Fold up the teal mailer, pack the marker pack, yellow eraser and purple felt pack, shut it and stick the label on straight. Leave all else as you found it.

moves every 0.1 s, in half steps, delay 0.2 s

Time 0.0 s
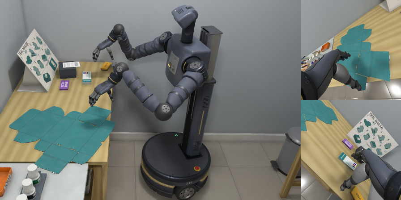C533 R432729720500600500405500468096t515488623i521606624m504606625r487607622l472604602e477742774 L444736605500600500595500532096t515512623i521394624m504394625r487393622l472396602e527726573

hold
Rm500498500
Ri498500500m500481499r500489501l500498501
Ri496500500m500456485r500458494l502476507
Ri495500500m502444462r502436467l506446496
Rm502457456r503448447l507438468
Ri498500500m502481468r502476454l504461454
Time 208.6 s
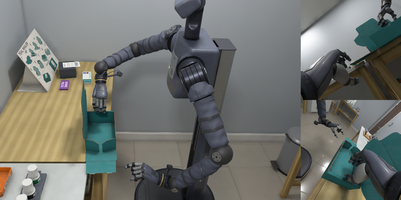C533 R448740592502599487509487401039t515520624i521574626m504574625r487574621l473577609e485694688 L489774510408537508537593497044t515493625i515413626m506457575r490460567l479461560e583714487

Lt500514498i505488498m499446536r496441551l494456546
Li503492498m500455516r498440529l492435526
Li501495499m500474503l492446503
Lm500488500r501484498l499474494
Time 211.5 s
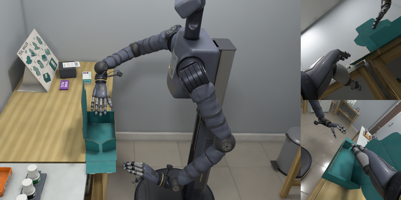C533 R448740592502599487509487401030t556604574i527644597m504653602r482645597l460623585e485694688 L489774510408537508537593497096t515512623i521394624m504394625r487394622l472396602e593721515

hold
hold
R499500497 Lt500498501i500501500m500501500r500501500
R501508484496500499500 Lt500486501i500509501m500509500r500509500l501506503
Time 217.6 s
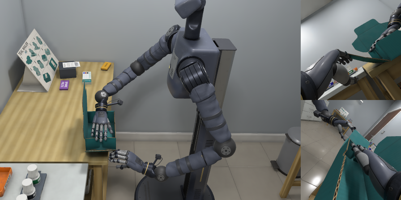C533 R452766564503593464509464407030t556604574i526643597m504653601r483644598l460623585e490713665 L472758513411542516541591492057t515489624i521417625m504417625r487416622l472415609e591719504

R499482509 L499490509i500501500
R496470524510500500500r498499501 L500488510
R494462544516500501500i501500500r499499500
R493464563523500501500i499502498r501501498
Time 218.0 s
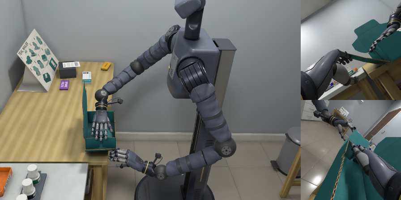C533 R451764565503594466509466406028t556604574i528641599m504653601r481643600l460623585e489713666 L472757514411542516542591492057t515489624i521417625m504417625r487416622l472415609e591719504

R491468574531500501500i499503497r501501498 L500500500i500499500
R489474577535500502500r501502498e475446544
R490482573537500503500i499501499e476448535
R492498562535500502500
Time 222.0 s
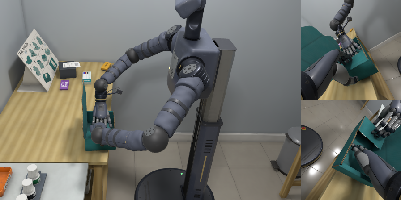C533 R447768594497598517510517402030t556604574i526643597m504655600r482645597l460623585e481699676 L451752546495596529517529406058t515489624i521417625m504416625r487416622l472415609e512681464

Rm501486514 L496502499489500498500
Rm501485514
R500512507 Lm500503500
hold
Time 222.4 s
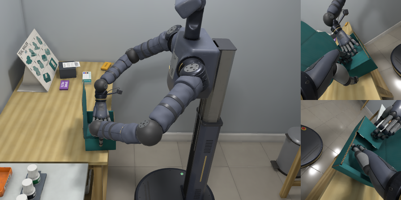C533 R447768594497598517510517402030t556604574i526643597m504654601r482645597l460623585e481699676 L450753545497598517517517403058t515489624i521417625m504416625r487416622l472415609e506675466

Rm501485514
hold
Rm501485514 Lm500504500
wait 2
L496512502494500498500t500495500i500505500m500501500r500505500l500505500
Rm501485515 L494520506489500498500
L494526508489500498500t500495500i500505500m500499500r500505500
L496530509488500497500t500496500i500498500r500505500l500504500
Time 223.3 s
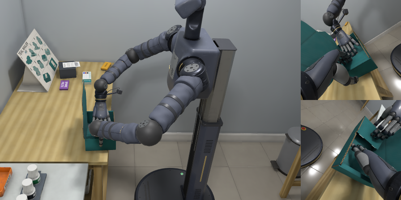C533 R447768594497599517510517402030t556604574i526643597m504654601r482645597l460623585e481699676 L450753545497599516517516403056t515489624i521418625m504417625r487417622l472416609e505675466

L497532508487500498500t500496500r500505500l500504500
Rm500486513 L498528506487500498500t500496500r500501500l500504500e482504517
L498518503488500497500t500496500r500499500l500504500e487502513
L498510499489500498500t500496500l500504500e486492510
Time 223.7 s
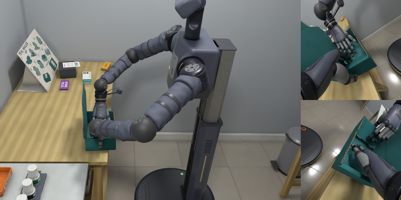C533 R447768594497599517510517402030t556604574i526643597m505654602r482645597l460623585e481699676 L450759547499600508517508402050t515483624i521419625m504416625r487423622l472422609e500675470

Rm500485514 L499504494t500496500l500505500
L499502494t500496500l500505500
L502502494498498499500t500496500l500505500
L500500493t500496500r500501500l501500500
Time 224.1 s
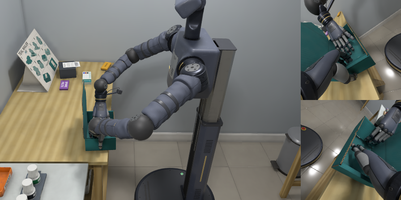C533 R447768594497599517510517402030t556604574i526643597m504654602r482645597l460623585e481699676 L449761546500600501517501401046t515478624i521418625m504416625r487421621l472427609e498674472

L500498493l501500500
L500498493t500497500r500501500
L500498493t499497500r500501500l500500499
L498498492t499497500r500501500
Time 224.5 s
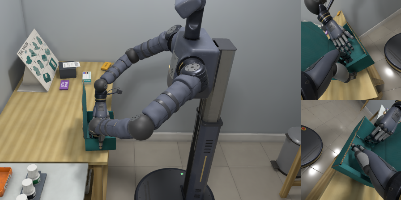C533 R447768594497599517510517402030t556604574i526643597m504654602r482645597l460623585e481699676 L450761545500600500517500402042t516474624i521418625m504416625r487420622l472428610e498674471

L499498494t500497500r500501500
L499498497t500497500r500501500l500501500
L498496499t500497500
hold
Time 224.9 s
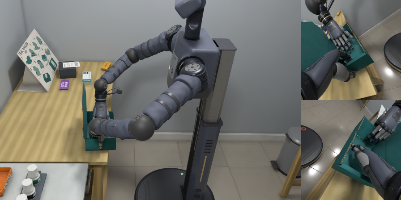C533 R447768594497599517510517402030t556604574i526643597m504654602r482645597l460623585e481699676 L450761544500600500517500402039t515470624i521418625m504416625r487419622l472427609e499673470

Rm501484514 L498496499t500498500r500501500
L498496499t500497500
L498496499t500497500
L497496501t500501500r500500499l500496500
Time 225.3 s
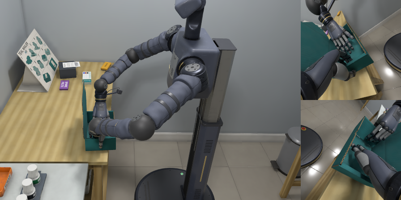C533 R447768594497599517510517402030t556604574i526643597m504654602r482645597l460623585e481699676 L450760544500600500517500402036t515468625i521418625m504416625r487419622l472427609e499673470

L497496501t501491497i500507500m500503500r500502499l500494500
L497496501t502479492i500513499m500507499r501503499
Rm500485514 L498496499t503471487i499518498m500509499r501504500
L499494502r500504500
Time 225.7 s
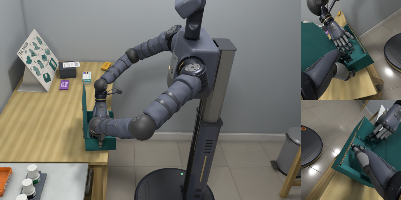C533 R447768594497599517510517402030t556604574i526643597m505653602r482645597l460623585e481699676 L450759544500600500518500402035t515467625i521418625m504416625r487418621l472424609e499672470

Rm500485513 Lt503476489i499514497m500507499r500504500l500503500
Rm500486512 Li500514497r500504500
Lr500504500
Rm499487512 Li500515497m500506499l500503500
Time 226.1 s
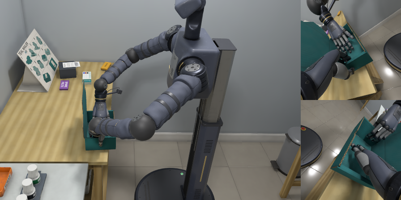C533 R447768594497599516510516402029t556604574i526643597m505651604r482645597l460623585e481699677 L450759543500600500518500402018t515458622i520425625m504424625r488423621l472421609e499672470

Lt503477489
Rm499488511 Lr500504499l500503500
Rm499489510 Lt503476489
Rm499490509
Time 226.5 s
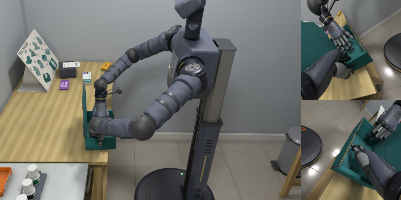C533 R447768594497599516510516402028t556604574i526643597m505651605r482645597l460623585e481699677 L450759543500600500518500402018t515458623i521426625m504425625r488425622l473425609e499672470

hold
Rm499491509
hold
Rm499491509
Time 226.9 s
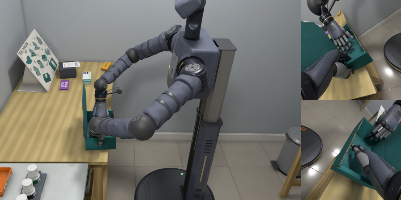C533 R447768594497599516510516402029t556604574i526643597m505651604r482645597l460623585e481699677 L450759543500600500518500402017t515458623i521427625m504425625r488426621l473427609e499672470

Rm499492508
L498494503
hold
L498492503t502476488i500514496m500506498l500502500
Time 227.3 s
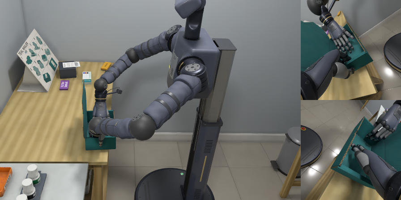C533 R447768594497599516510516402029t556604574i526643597m505652604r482645597l460623585e481699677 L450759543500600500518500402016t515458623i521428625m504426625r488426621l473427609e499672470

Rm498493508
Rm498493507 Li500514497
Lm500504499r500502500
Rm498490509 Lr500502500l500499500
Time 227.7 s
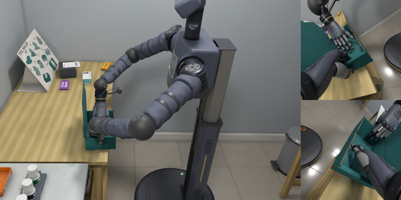C533 R447768595497599516510516402029t556604574i526643597m505653603r482645597l460623585e481699677 L450759543500600500518500402014t515457623i521429625m504427624r488427621l473428609e499672470

Rm499492508
Lt502476489m500504499r500502500l500500501
Rm499493507 Ll500501500
Lr500503500
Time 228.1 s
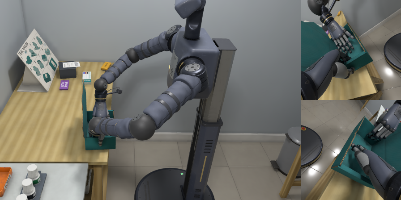C533 R447768595497599516510516402029t556604574i526643597m504653603r482645597l460623585e481699677 L450759543500600500518500402013t515457623i521430625m504428624r488428621l473428609e499672470

Lt503475488i499513497m500504499
Ll500502500
Lm500504499r500503499
Lt502475488i500513496m501504499
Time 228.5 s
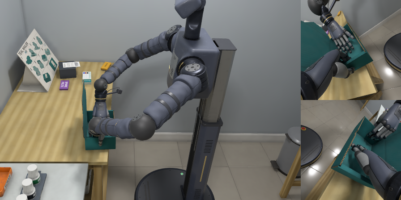C533 R447768595497599516510517402030t556604574i526643597m504653602r482645597l460623585e481699677 L450759543500600500518500402012t515457623i521431625m504429624r487429621l473429609e499672470

hold
hold
L498494506
L498492506t502475488m500504499l500501500
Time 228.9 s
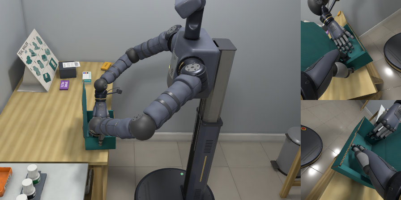C533 R447768595497599516510517402030t556604574i526643597m504653602r482645597l460623585e481699677 L450759543500600500518500402010t515456623i521432625m504430624r487430621l473431609e499672470

Lr500502500
hold
Li500512497r501502500l500501500
Lm500503499r500502500
